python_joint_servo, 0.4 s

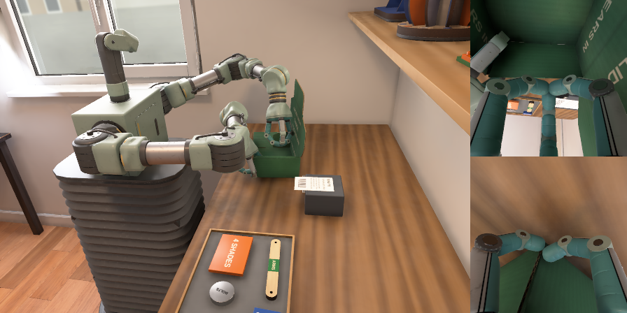R joints 91 3 -91 106 -139 112 133, 430 76 16, 22 0 -97, -38 92 -9, 7, tips 0 -14 132, 2 1 121, -16 8 134. L joints 107 40 -100 98 -89 77 78, 530 114 119, 9 -43 -90, 72 65 -24, 0, tips 0 9 134, 7 -4 134, -6 -3 135. Torso joints 245. Base. Camera 596 -934 622, -19 87 -46, 98 18 -7
right.servo_j([1.580, 0.046, -1.585, 1.846, -2.432, 1.959, 2.327])
right.gripper.move(0.007)
right.move_thumb(0.000, -0.014, 0.132)
right.move_index(0.002, 0.001, 0.121)
right.move_middle(-0.016, 0.008, 0.134)
left.servo_j([1.864, 0.702, -1.744, 1.712, -1.553, 1.345, 1.353])
left.gripper.move(0.000)
left.move_thumb(0.000, 0.009, 0.134)
left.move_index(0.007, -0.004, 0.134)
left.move_middle(-0.006, -0.003, 0.135)
torso.move(0.245)
base.move(0.000, 0.000, 0.000)

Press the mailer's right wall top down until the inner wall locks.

right.servo_j([1.580, 0.046, -1.585, 1.848, -2.434, 1.958, 2.329])
right.gripper.move(0.000)
right.move_thumb(0.000, -0.006, 0.127)
right.move_index(-0.004, -0.002, 0.117)
right.move_middle(-0.003, 0.000, 0.125)
left.servo_j([1.830, 0.581, -1.768, 1.636, -1.551, 1.381, 1.170])
left.move_thumb(0.000, 0.006, 0.131)
left.move_index(0.001, -0.001, 0.131)
left.move_middle(0.000, 0.000, 0.131)
